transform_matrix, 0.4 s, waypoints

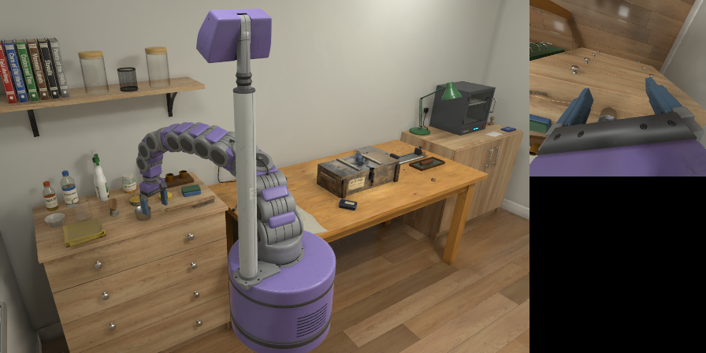R 657 201 265, 0 1 -100, -39 92 0, 94. Base. Camera -811 600 1089, 76 -49 -43, -55 -84 0
matrix: -0.922 -0.387 0.005 0.657 -0.387 0.922 0.006 0.201 -0.007 0.004 -1.000 0.265; gripper: 0.094
base: 0.000 0.000 0.000

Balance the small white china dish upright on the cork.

matrix: -0.922 -0.387 0.005 0.658 -0.387 0.922 0.007 0.201 -0.007 0.005 -1.000 0.265
base: 0.006 0.067 -0.003
